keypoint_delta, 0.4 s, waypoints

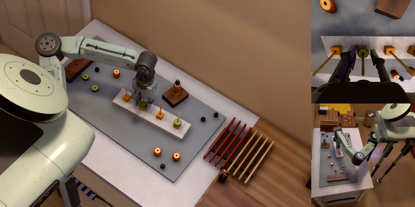R 41 1565 1076, 0 100 0, 86 0 -51, 41. Base. Camera 1649, 5 82 56, 100 -6 0

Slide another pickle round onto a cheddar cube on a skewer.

R498420500499500501500500501 B500500500
